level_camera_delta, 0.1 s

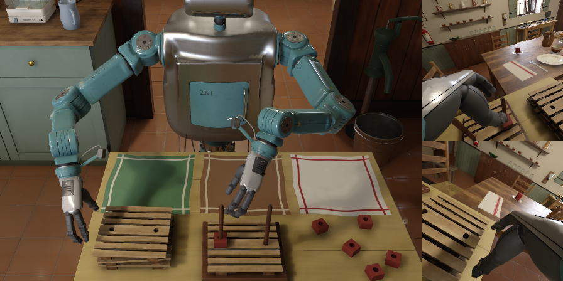R -323 892 765, 25 97 -1, -7 1 -100, 92, tips 15 -8 124, 21 97 127, 4 101 125. L 49 778 740, -50 87 0, 0 0 100, 52, tips 15 -13 124, 21 -80 125, 4 -80 125. Base. Camera 1779, 0 62 78, 100 0 0

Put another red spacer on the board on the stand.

R500499500t500500500i500503499m500500500 L534482506500495500501t500499500i500500500m499500500 B500500500
